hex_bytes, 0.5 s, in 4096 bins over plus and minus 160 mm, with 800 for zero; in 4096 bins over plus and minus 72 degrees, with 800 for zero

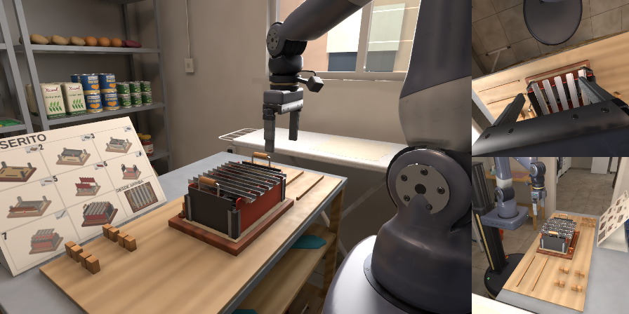R 108 179 662, 0 100 1, -59 0 -81, 110. Base. Camera 427, 0 31 95, 100 1 0

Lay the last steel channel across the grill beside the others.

done
